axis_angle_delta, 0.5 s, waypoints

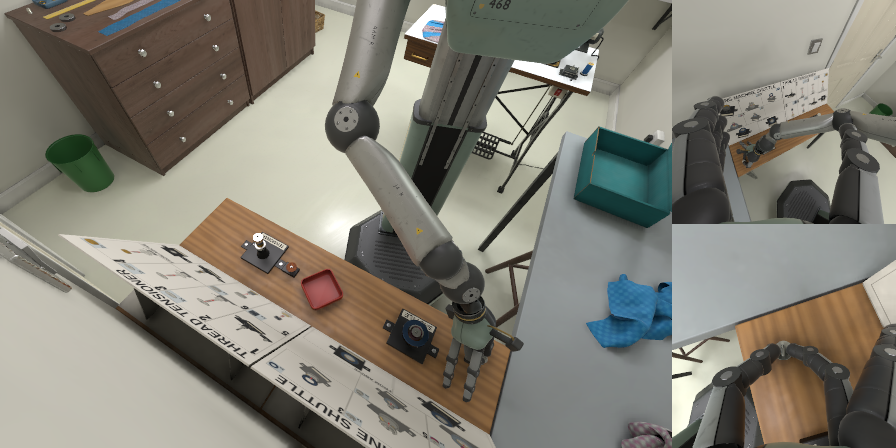R 605 82 32, 29 49 -82, 83 -56 -4, 6, tips 0 -13 145, 23 102 129, 0 11 146, -23 103 129. L 432 38 636, 52 -69 -50, -78 -63 5, 126, tips 0 76 145, 23 -74 147, 0 -74 147, -23 -74 147. Base. Camera 810 -239 756, -55 -6 -83, -17 98 4

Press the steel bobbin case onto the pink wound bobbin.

right position: -0.1 0.0 -0.2; rotation: -0.38 0.91 0.14 0.3; gripper: 0.0; thumb: 0.0 0.2 0.0; index: 0.0 0.0 0.0; middle: 0.0 -0.6 0.1; ring: 0.0 0.0 -0.1
left position: 0.0 0.0 0.0
base: 0.0 0.0 0.0
